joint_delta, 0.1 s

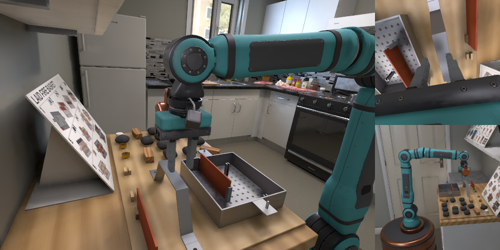R joints -4 -2 99 0 83 81, 635 36 128, 0 0 -100, 98 22 0, 34. Camera 716 420 355, -22 -92 -32, -98 20 7

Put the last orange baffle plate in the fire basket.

R459564435503498540500
